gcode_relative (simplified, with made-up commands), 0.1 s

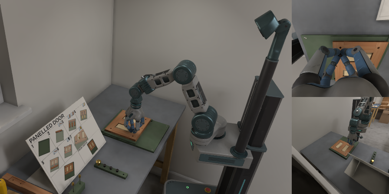R 506 25 878, 0 0 -100, 46 -89 0, 8, tips 0 -13 157, 13 0 157, 0 14 157, -14 0 157. Base. Camera 418 1279 1850, 3 -86 -51, -99 -9 10

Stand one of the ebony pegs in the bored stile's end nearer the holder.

G91 G1 X1.0 Y2.3 Z-5.1 A0.0 B0.0 C0.0 S0.0
